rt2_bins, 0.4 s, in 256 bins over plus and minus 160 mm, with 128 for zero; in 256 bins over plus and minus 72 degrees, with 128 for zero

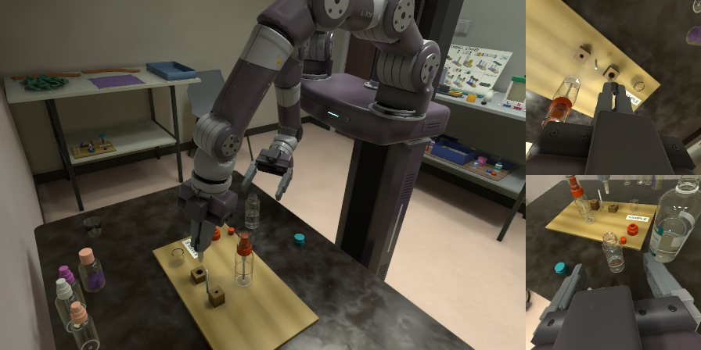R 344 60 82, 68 59 -44, 65 -76 1, 90. L 560 242 115, 16 -7 -98, 62 -77 15, 9. Base. Camera 673 730 537, -39 -79 -48, -91 42 4

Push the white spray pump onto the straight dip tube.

0 128 128 128 128 128 128 12 129 120 102 127 127 128 255 128 128 128
